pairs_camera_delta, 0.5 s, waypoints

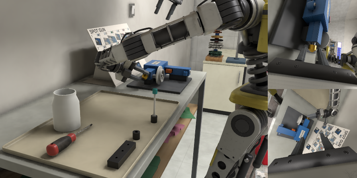R 132 -344 1234, -41 90 13, -86 -33 -40, 54. L 46 -58 1232, 87 33 37, 48 -74 -47, 34. Base. Camera 391, 1 -95 -31

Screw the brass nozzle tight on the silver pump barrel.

R: position x=+0 y=+0 z=+0 | L: position x=-1 y=+1 z=-1 rotation rx=-2.3 ry=+1.4 rz=-4.1 grip=-34 | base forward=+0 left=+0 turn_left=+0.0
